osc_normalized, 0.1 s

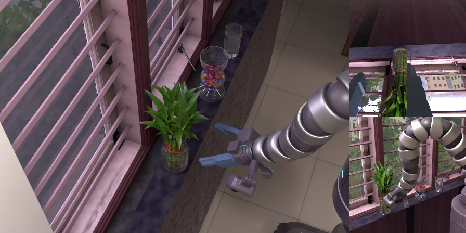R 543 183 138, 71 -2 -71, -7 99 -10, 107. Camera 314 952 1433, 24 -55 -80, -92 -39 0

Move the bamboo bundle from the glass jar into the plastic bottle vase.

[0.093, 0.012, -0.002, 0.003, -0.076, 0.009, -0.84]
